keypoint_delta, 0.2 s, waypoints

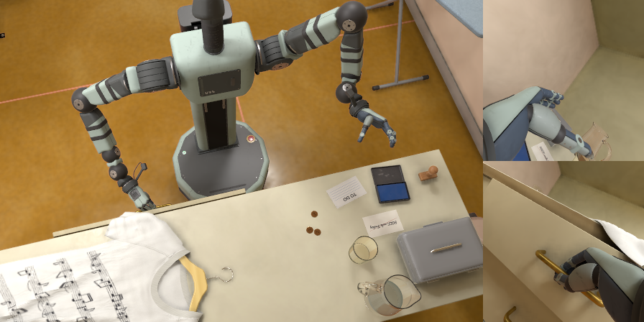R -313 1696 517, 55 77 -32, 33 -56 -76, 0, tips 14 40 103, 17 47 105, 5 39 102, -11 40 102. L 431 1272 610, -13 -1 -99, -99 10 13, 81, tips 13 10 103, 18 -89 104, 3 -89 105, -11 -90 102. Camera 2513, 1 92 39, 100 -1 0

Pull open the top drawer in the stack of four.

R489498546500502503503497497t503528482i500478490m499496498r500500500 L500500501500500501500500501
